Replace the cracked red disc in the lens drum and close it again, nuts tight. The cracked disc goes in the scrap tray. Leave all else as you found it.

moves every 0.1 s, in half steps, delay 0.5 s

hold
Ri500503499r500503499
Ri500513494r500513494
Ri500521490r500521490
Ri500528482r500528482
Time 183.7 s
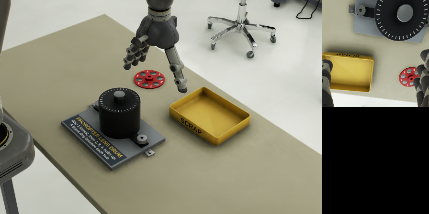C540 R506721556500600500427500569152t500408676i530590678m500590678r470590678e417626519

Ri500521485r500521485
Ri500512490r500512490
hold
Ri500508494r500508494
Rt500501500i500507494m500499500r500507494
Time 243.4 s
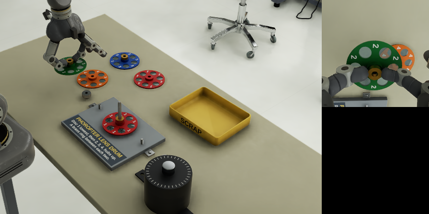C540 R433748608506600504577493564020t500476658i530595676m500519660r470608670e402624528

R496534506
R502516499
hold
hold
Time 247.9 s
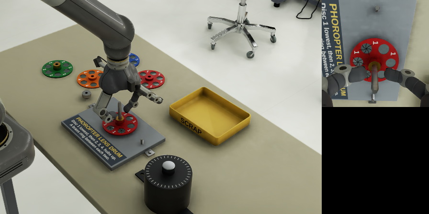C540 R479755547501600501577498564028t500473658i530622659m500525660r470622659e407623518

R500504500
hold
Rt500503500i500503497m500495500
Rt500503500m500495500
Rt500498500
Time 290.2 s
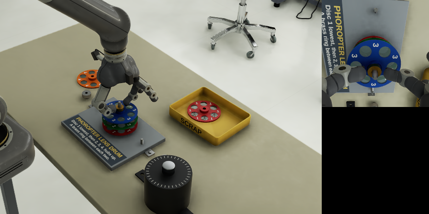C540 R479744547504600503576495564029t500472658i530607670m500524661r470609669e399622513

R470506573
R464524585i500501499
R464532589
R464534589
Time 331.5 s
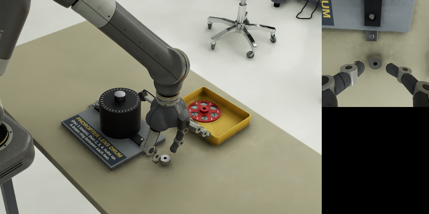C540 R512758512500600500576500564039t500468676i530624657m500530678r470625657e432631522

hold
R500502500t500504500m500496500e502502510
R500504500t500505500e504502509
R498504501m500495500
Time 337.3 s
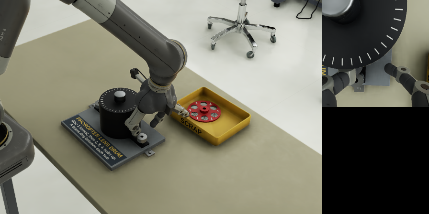C540 R500755538483596520577501564037t500467677i530623658m500527678r470624658e431631524

R490504456t500488504
R478502474t500485505
R473502498t500485504
R474502520t500487503
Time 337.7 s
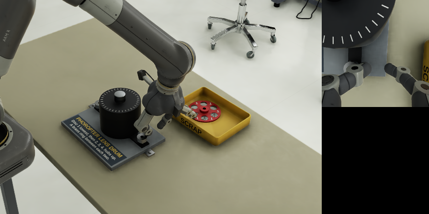C540 R505754531483597520577500564021t500483672i530624657m500527678r470624658e435632523

R478502540t500490502
R484502555
R496500556t500503499
R509500546t500510498
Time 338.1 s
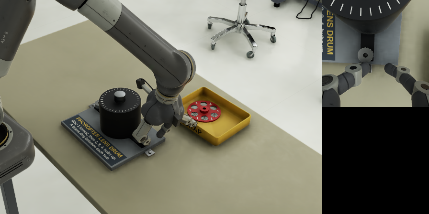C540 R502755525483597520576500565031t500473675i530624657m500527678r470624658e433631521

R519500524t500514498
R524500501t500515498
R527500476t500513498
R524500455t500510498
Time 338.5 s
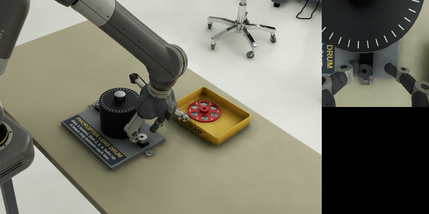C540 R498755534483597520576501565048t500456678i530624657m500527678r470624658e430630523

R516502441
R503504440t500495501
R489504455t500490503
R478502474t500486504
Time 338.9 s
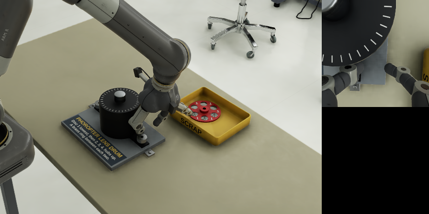C540 R502755537483596520577500564031t500473675i530624657m500527678r470624658e433632524

R476500499t500486504
R476502521t500487503
R478502540t500490503
R482504555
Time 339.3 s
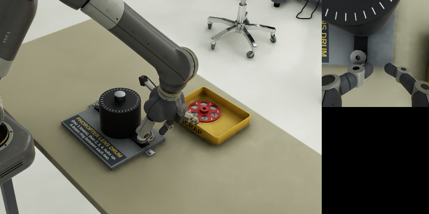C540 R504755526483596520576500564023t500481672i530624657m500527678r470624658e435632521

R495502559t500503500
R508502549t500510499
R521500524t500513498
R526500500t500514498
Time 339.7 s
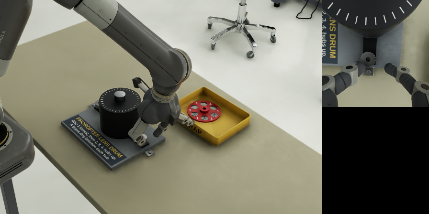C540 R500754528483597520576500565042t500462677i530624657m500527678r470624658e431630521

R525500476t500512498
R522500456t500509498
R515502444
R503504440t500495501
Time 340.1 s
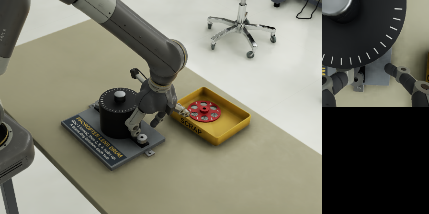C540 R500755538483597520576501564041t500462678i530624657m500527678r470624658e431631524

R489504453t500490503
R477502473t500486504
R474502500t500487503
R476502519t500489502
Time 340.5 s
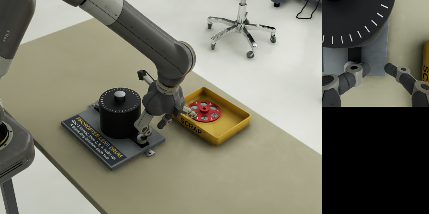C540 R505754532483596520577500564022t500482673i530624657m500527678r470624658e435632523

R480500539t500492502
R484502555
R496502558t500503500
R511502547t500509499
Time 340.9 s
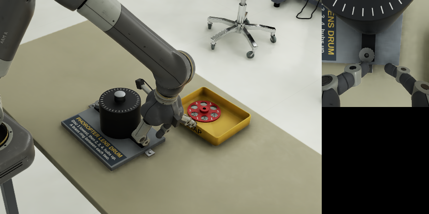C540 R502755525483597520576500565031t500473675i530624657m500527678r470624658e433631520

R524502525t500512498
R527500502t500512498
R527500477t500511498
R523500457t500508498
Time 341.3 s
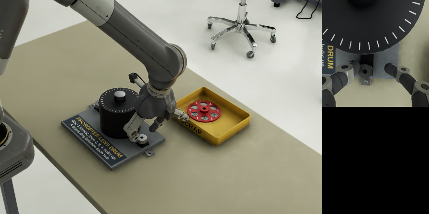C540 R498755534483597519576501565046t500458678i530624657m500527678r470624658e430630522

R515502444
R502502443t500496501
R487502453t500491503
R477502471t500488504
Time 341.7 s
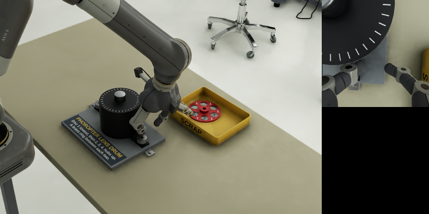C540 R503755537483596520576500564031t500473675i530624657m500527678r470624658e433632524

R472502497t500487504
R473502514t500490503
R471502513t500492502
R470502506
